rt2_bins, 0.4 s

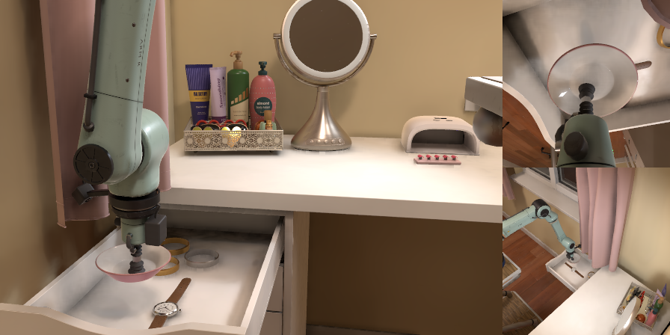R 787 -246 84, 5 -6 -100, 0 -100 6, 0. Camera 506 391 413, 17 -95 -24, -98 -17 0

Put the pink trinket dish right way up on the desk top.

0 85 110 163 133 133 128 255
